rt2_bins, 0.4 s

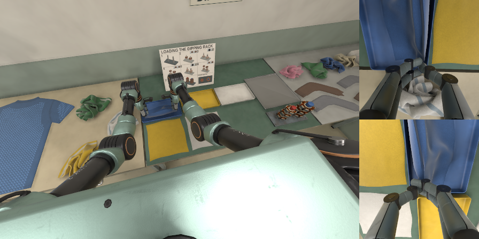R 586 -91 79, -5 7 -100, 100 1 -5, 0, tips 0 2 140, 12 -8 139, -12 4 146. L 585 109 81, -5 -7 -100, -100 0 5, 0, tips 0 7 144, 12 -2 146, -12 0 145. Base. Camera 119 -15 769, 47 -11 -88, -23 -97 0

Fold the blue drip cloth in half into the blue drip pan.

0 122 129 150 128 142 129 255 128 128 128 128 128 128 128 128 128 122 128 150 129 143 127 255 128 128 128 128 128 128 128 128 128 128 128 128
